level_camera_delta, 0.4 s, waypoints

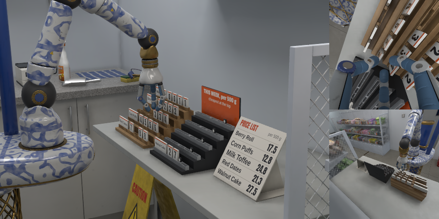R -51 428 1792, 4 100 2, 90 -5 44, 22, tips 0 -19 147, 17 9 147, -16 9 147. Base. Camera 571, -1 24 97, 100 2 0

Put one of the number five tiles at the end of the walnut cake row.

R493516525501500500501i500500501m500500500 B500500500
